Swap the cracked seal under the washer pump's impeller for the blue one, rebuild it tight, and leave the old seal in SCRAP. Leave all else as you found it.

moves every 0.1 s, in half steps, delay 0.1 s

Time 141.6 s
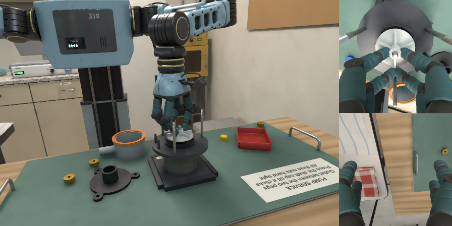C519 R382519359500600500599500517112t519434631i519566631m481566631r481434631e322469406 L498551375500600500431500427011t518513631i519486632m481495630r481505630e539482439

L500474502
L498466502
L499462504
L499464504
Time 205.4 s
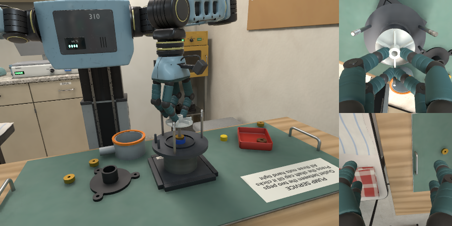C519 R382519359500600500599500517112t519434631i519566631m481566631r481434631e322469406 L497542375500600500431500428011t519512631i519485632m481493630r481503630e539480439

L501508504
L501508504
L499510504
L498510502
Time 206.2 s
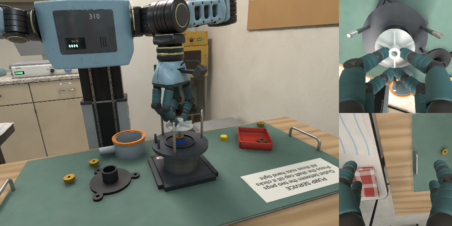C519 R382519359500600500599500517112t519434631i519566631m481566631r481434631e322469406 L498545375500600499431499427010t519512630i519485632m481493630r481503630e539481439

L500524502
Lt500485494i500529485
hold
hold
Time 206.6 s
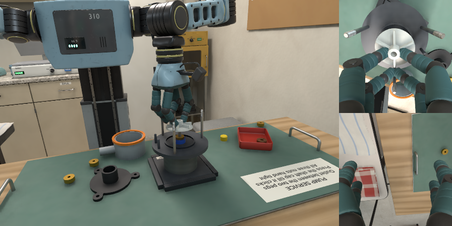C519 R382519359500600500599500517112t519434631i519566631m481566631r481434631e322469406 L497546375501600499431499427010t519511630i519485632m481493630r481503630e539481439

hold
L502520502
L502524502
L500528502
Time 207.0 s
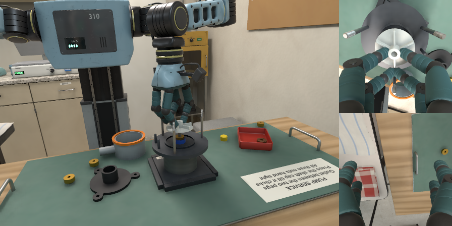C519 R382519359500600500599500517112t519434631i519566631m481566631r481434631e322469406 L497547375501600499431499427010t519512630i519485632m481493630r481503630e539482439

L500530502e495502493
L500530502
L502530502
L500528502
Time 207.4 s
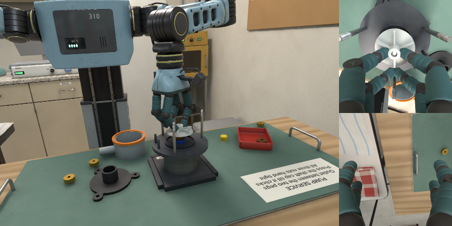C519 R382519359500600500599500517112t519434631i519566631m481566631r481434631e322469406 L497549375501600499431500427010t519512630i519485632m481493630r481503630e538482438

L500528502t500483492
L500526502
L503526504
hold
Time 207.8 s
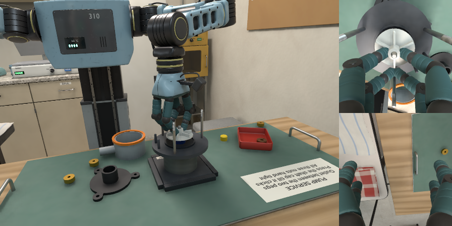C519 R382519359500600500599500517112t519434631i519566631m481566631r481434631e322469406 L497551374501600498431499427010t519511630i519484631m481493630r481503630e538482438

L503522504
hold
hold
L503516504t500485494i500526488m500521488r500479488
L503508504t500487495i500524489m500519490r500481489
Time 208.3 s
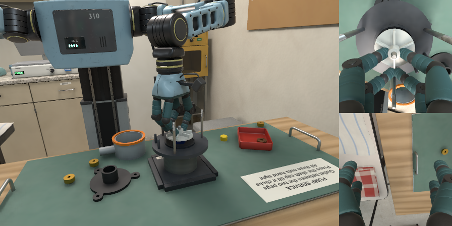C519 R382519359500600500599500517112t519434631i519566631m481566631r481434631e322469406 L497551375501600498431500428010t519511630i519485631m481493630r481503630e538482438

L503504504i500523490m500518490r500482490
L502502502t500490496i500517493m500513493r500487493
L500502502502500502500t500497499i500506498m500505498r500495498
L501502504t500501500i500499500m500499500r500501500
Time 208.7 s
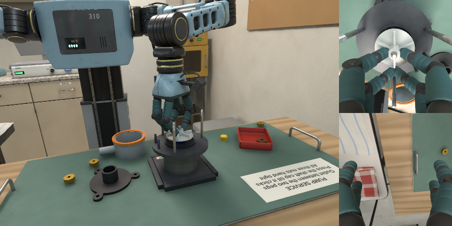C519 R382519359500600500599500517112t519434631i519566631m481566631r481434631e322469406 L497551374501600499431500428012t519512630i519484631m481493631r481504631e538482438

Lt500503500i500497500m500497500r500503500
Lt500505500i500495500m500495500r500505500
Lt500510500i500491500m500489500r500514500
Lt500511501i500491500r500514500
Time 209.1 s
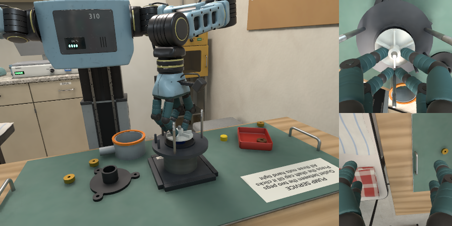C519 R382519359500600500599500517112t519434631i519566631m481566631r481434631e322469406 L498551375500600500431500428021t519517630i519479631m481487631r481510631e538482438

L500500502t500510501i500495500m500492500
L500496502t500510501i500499500m500494500r500508500
L500480500t500509501i500502500
L500456502m500497500
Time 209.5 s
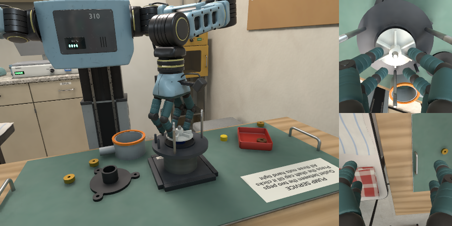C519 R382519359500600500599500517112t519434631i519566631m481566631r481434631e322469406 L498550375500600500431500428038t519529631i519475631m481478631r481522631e538482439

L505426505t500496500i500502500
L513408516t500493500
L537422543
L565452569
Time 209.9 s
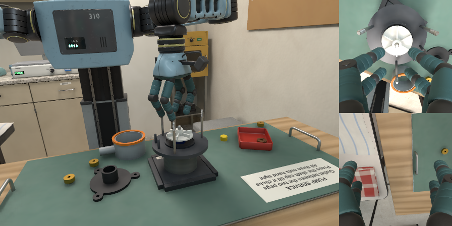C519 R382519359500600500599500517112t519434631i519566631m481566631r481434631e322469406 L500537377500600499431499428032t519525631i519477631m481477631r481523631e541478443

L584480590
L591500596t500499500
L587526592
L580554585
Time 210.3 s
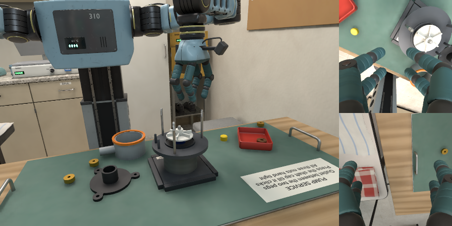C519 R383519359500600500599500517112t519434631i519566631m481566631r481434631e322469406 L515535392500600499431499428030t519523631i519477631m481477631r481523631e549480462

L570580576
L563592569
L558596562
L553592559
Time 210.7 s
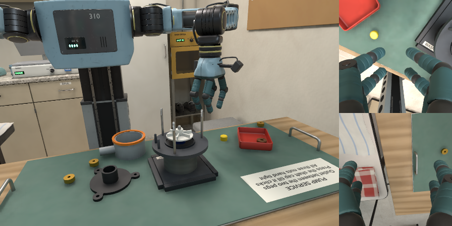C519 R383519359500600500599500517112t519434631i519566631m481566631r481434631e322469406 L527551405500600500431499428030t519523631i519477631m481477631r481523631e550485477

L546582552
L536570541
L522556527
L510542515
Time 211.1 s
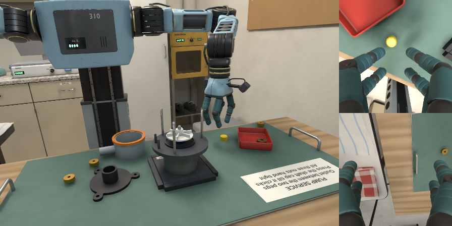C519 R383519359500600500599500517112t519434631i519566631m481566631r481434631e322469406 L534564412500600500431500428030t519523631i519477631m481477631r481523631e550486484

L503524506
L498510502
hold
hold
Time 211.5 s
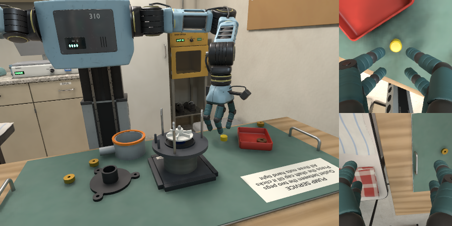C519 R383519359500600500599500517112t519434631i519566631m481566631r481434631e322469406 L534567413500600500431500428030t519523631i519477631m481477631r481523631e550487483

hold
L498512502
L500526502
L498532502
L498528502
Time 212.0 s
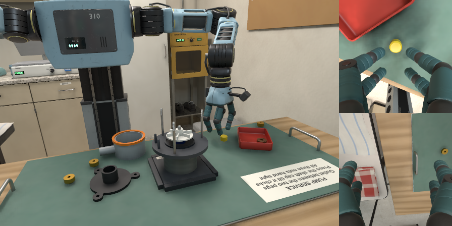C519 R383519359500600500599500517112t519434631i519566631m481566631r481434631e322469406 L534570413500600500431500428030t519523631i519477631m481477631r481523631e550487482

L498520502
L500514502t500495500i500505500m500505500r500495500
L498510500
L498508500t500495500i500505500r500495500
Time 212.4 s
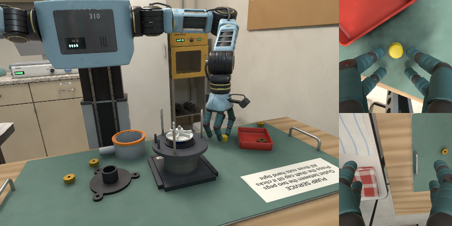C519 R383519359500600500599500517112t519434631i519566631m481566631r481434631e322469406 L534574413500600500431500428026t519521631i519479631m481479631r481521631e550487481

Lt500495500i500505500m500505500r500495500
Lt500495500i500505500m500505500r500495500
Lt500499500i500501500r500495500
Lt500500499i500500499m500505500r500495500
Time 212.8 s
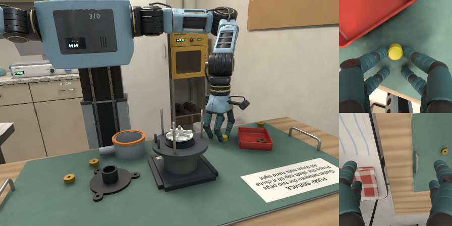C519 R383519359500600500599500517112t519434631i519566631m481566631r481434631e322469406 L534575412500600500431500428018t519517632i519482632m481484631r481516631e550487480

Lm500505500r500495500
Lr500495500
Lm500505500r500495500
Lm500505500r500495500
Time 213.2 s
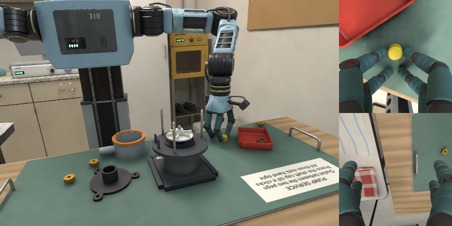C519 R383519359500600500599500517112t519434631i519566631m481566631r481434631e322469406 L534575412500600500431500428020t519517631i519481631m481489631r481510631e550487480

Li500500501m500505500r500495500
L498496502i500501500m500503500r500498500
L498484502t500497499i500506498m500504498r500496498
L496466499t500495498i500509497m500507496r500493496
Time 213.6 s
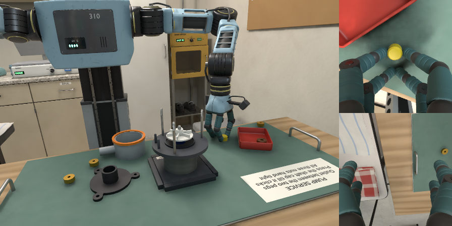C519 R383519359500600500599500517112t519434631i519566631m481566631r481434631e322469406 L534574413500600500431500428020t519517631i519481631m481493631r481507631e550487481

L486442488
L472424474t500495499m500507497r500493497
L457406458
L448398449
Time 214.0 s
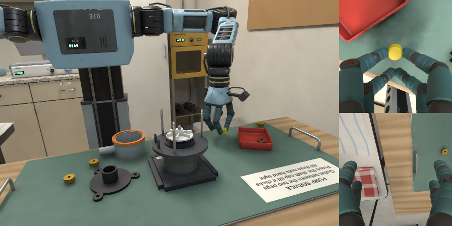C519 R383519359500600500599500517112t519434631i519566631m481566631r481434631e322469406 L531564410500600500431500428017t519516630i519482631m481494630r481506630e550486480

Re504500497 L445392446e499480439
L443392444
L441394442
L436404439
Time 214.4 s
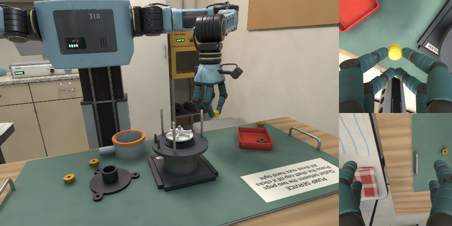C519 R383519359500600500599500517112t519434631i519566631m481566631r481434631e322469406 L522546400500600500431500428017t519516631i519482631m481494630r481506631e550483469

L427430428
L417458417
L412484412e454476382
L415502416
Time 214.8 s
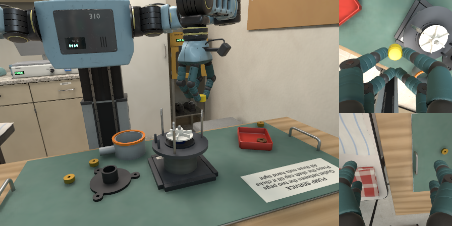C519 R383519359500600500599500517112t519434631i519566631m481566631r481434631e322469406 L509534386500600500431500428017t519516631i519482631m481494630r481506631e545478451

L434524435
L455542458
L477548481
L493544493
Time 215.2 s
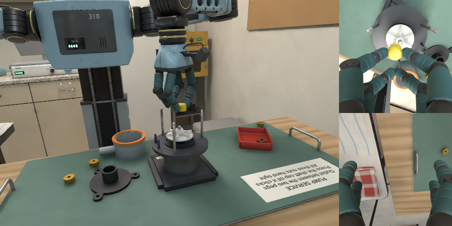C519 R382519359500600500599500517112t519434631i519566631m481566631r481434631e322469406 L498538375500600501431501428017t519516631i519482631m481494630r481506631e539478439

L500528500
hold
hold
hold
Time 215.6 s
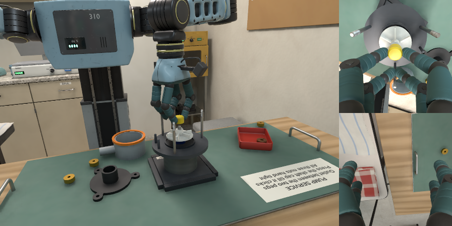C519 R383519359500600500599500517112t519434631i519566631m481566631r481434631e322469406 L498543375500600500431500428017t519516631i519482631m481494630r481506631e539480439

hold
L498502502
L498504502
L500506502
L500508502
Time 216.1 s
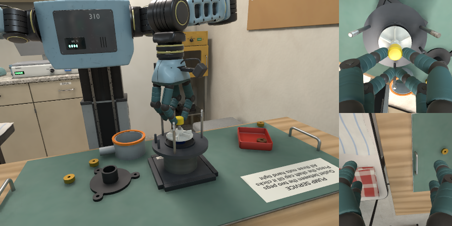C519 R382519359500600500599500517112t519434631i519566631m481566631r481434631e322469406 L498544375500600500431500428017t519516631i519482631m481494630r481506631e539480439

L500508502
L500508502
L500508502
L500508502
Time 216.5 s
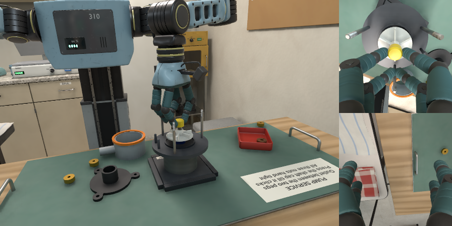C519 R383519359500600500599500517112t519434631i519566631m481566631r481434631e322469406 L498546374500600500431500428017t519516631i519482631m481494630r481506631e539480439

L498508502
L498508502
hold
hold
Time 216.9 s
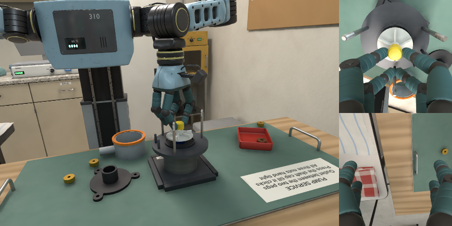C519 R383519359500600500599500517112t519434631i519566631m481566631r481434631e322469406 L498547375500600500431500428017t519516631i519482631m481494630r481506631e538481439

hold
hold
Lt500497499i500503499m500503498r500496498
Lt500501500i500501500m500499500r500499500
Lt500502500i500498500m500498500r500502500
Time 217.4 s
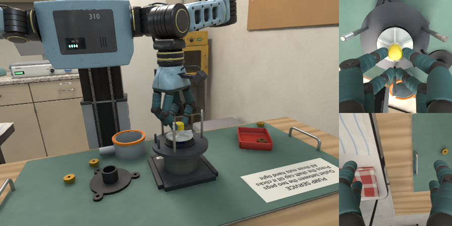C519 R382519359500600500599500517112t519434631i519566631m481566631r481434631e322469406 L498547374500600500431500428018t519516631i519482631m481493631r481506631e538481439

Lt500504500i500496500m500496500r500505500
Lt500509500i500491500m500486500r500515500
Lt500507500m500486500r500515500
Lt500502500i500498500
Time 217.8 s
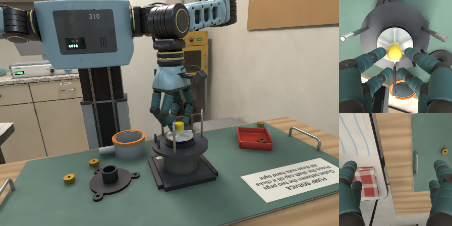C519 R382519359500600500599500517112t519434631i519566631m481566631r481434631e322469406 L498547374500600500431500428030t519523631i519476631m481485631r481514631e538481439

Lt500499500i500502500r500506500
L501490504
L501474504
L501468504t500496500i500505500m500504500r500495500
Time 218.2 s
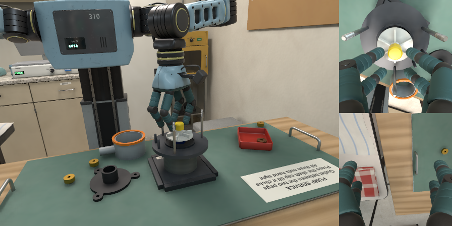C519 R383519359500600500599500517112t519434631i519566631m481566631r481434631e322469406 L498546375500600500431500428030t519523631i519476631m481477631r481523631e539481439

L499476504r500495500
Lt500496500i500505500
Lt500496500i500505500m500504500r500495500
Lt500496500i500505500m500504500r500496500
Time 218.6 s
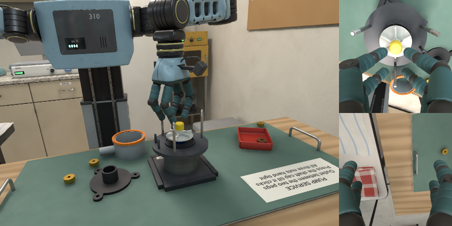C519 R382519359500600500599500517112t519434631i519566631m481566631r481434631e322469406 L498543375500600500431500428020t519518631i519482631m481482631r481517631e539480439

Lt500496500i500505500m500504500r500496500
Lt500496500i500505500m500504500r500495500
Lt500496500i500505500m500504500
Lt500496500i500505500m500504500r500495500
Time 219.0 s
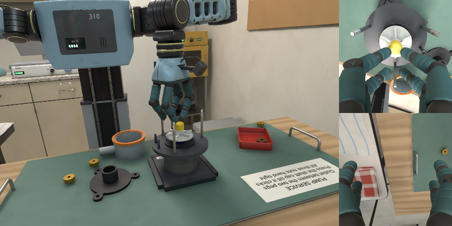C519 R383519359500600500599500517112t519434631i519566631m481566631r481434631e322469406 L498543375500600500431500428010t519513631i519487631m481486631r481512631e539480439

Lt500496500i500505500m500504500r500495500
Lt500496500i500505500m500504500r500495500
Lt500496500i500505500m500504500r500495500
Lt500495500i500504500m500504500r500496500
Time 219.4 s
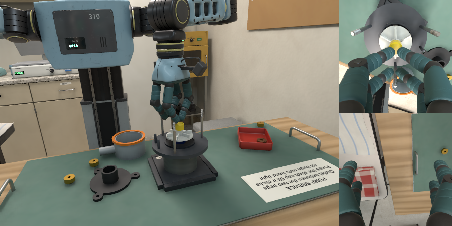C519 R382519359500600500599500517112t519434631i519566631m481566631r481434631e322469406 L498543375500600500431500428000t519509631i519493631m481491631r481507631e539480439

Lt500496500i500503500m500504500
L500502502m500504500
L500508502t500496498i500507497m500505498r500494497
L500514502t500496498i500508497m500506498r500493497
L500518502
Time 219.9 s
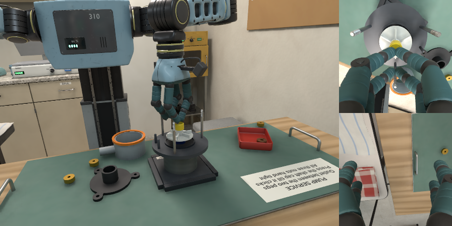C519 R382519359500600500599500517112t519434631i519566631m481566631r481434631e322469406 L498543375500600500431500428000t519506631i519494632m481493631r481506631e539480439

L498522500t500495498i500510497m500507497r500491497
L500528500t500491496i500515493m500513493r500485493
L500528500t500489495i500518491m500516491r500483491
Li500518491r500483491
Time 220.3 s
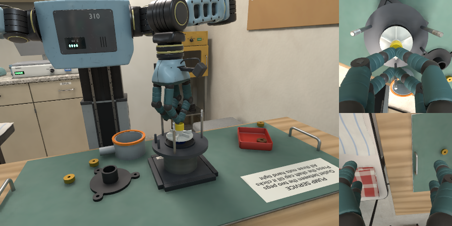C519 R382519360500600500599500517112t519434631i519566631m481566631r481434631e322469406 L498544375501600498431500427000t519506631i519494631m481493631r481504631e539480439

hold
hold
L500518500t500492497i500515494m500512494r500487493
L500510500t500494498i500512496m500510496r500490495
L500502500t500495499i500510497m500508497r500491496
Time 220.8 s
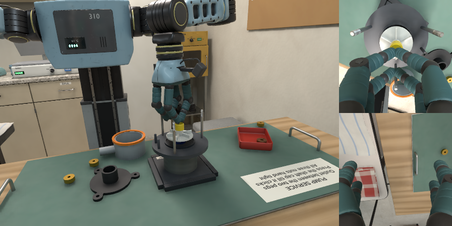C519 R382519360500600500599500517112t519434631i519566631m481566631r481434631e322469406 L498544375502600498431500427000t519505630i519494631m481493631r481504631e539480439

L500494500t500496499i500509497m500507497r500492497
L500494500t500501499i500504498m500502498r500498498
L498494502t500510500i500493500m500493500r500509500
Lt500515500i500485500m500486500r500516500
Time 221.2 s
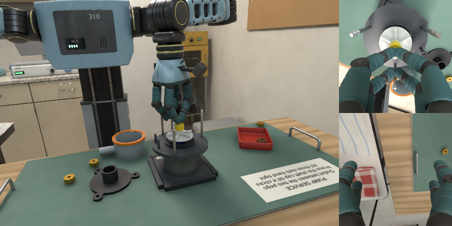C519 R382519359500600500599500517112t519434631i519566631m481566631r481434631e322469406 L498544374500600500431500428000t519507631i519494631m481492631r481505631e539480439

Lt500514500i500485500r500516500
Lt500508500
hold
hold
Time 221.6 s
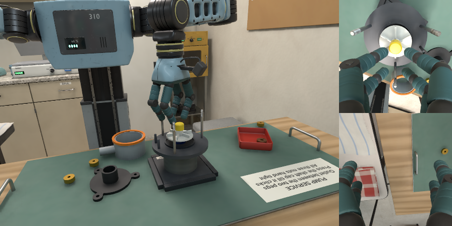C519 R382519359500600500599500517112t519434631i519566631m481566631r481434631e322469406 L498543375500600500431500428026t519521631i519479631m481479631r481521631e539480439

L500502502
L500508502
L500518502
L500524502
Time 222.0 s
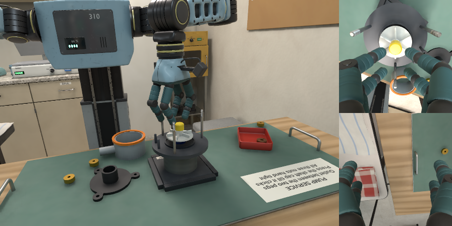C519 R382519359500600500599500517112t519434631i519566631m481566631r481434631e322469406 L498544375500600500431500428027t519522631i519478631m481478631r481522631e539480439

L500526502
L500518502
hold
hold
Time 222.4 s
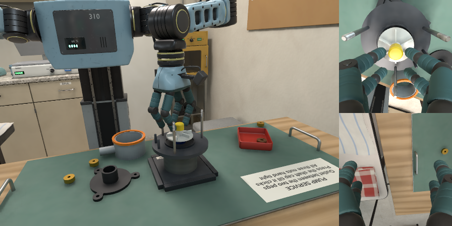C519 R383519359500600500599500517112t519434631i519566631m481566631r481434631e322469406 L498548375500600500431500428027t519522631i519478631m481478631r481522631e539482439

Lt500495500i500505500m500505500r500495500
hold
Lm500505500r500495500
Lt500496500i500505500m500504500r500495500
